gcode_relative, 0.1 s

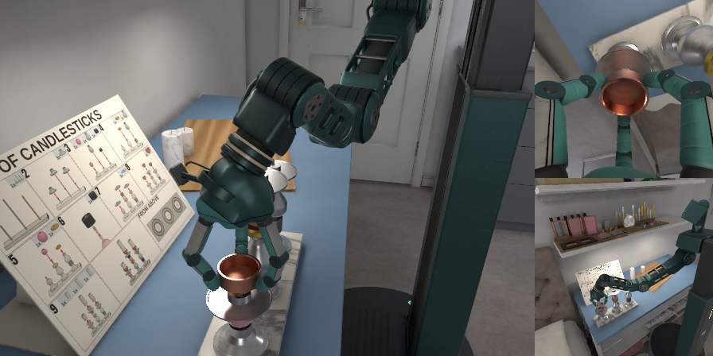R 261 589 910, 0 0 -100, -74 -67 0, 54, tips 0 -35 152, 31 18 152, -31 18 152. Base. Camera 112 1040 1285, 21 -87 -45, -97 -24 1

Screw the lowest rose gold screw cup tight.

G91 G1 X0.0 Y0.0 Z0.0 A0.1 B0.1 C-9.6 S37.9
M100 (thumb) 0.0 -2.4 0.9
M100 (index) 3.3 1.9 1.5
M100 (middle) -3.3 1.9 1.5
